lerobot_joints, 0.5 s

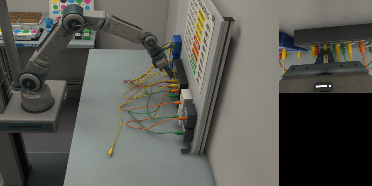R joints 6 30 14 87 -19 31 17, 735 41 139, 56 0 -83, 1 -100 0, 12. Torso joints 444. Base. Camera 494 -1257 968, 5 81 -59, 100 -3 4
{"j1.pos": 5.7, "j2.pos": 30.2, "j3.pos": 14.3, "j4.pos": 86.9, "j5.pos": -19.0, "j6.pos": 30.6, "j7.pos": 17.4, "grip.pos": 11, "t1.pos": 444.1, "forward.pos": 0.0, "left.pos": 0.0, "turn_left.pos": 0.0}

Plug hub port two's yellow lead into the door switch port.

{"j1.pos": 5.8, "j2.pos": 29.2, "j3.pos": 14.4, "j4.pos": 87.7, "j5.pos": -18.9, "j6.pos": 30.7, "j7.pos": 17.5, "grip.pos": 23, "t1.pos": 444.2, "forward.pos": -0.3, "left.pos": 0.0, "turn_left.pos": 0.0}
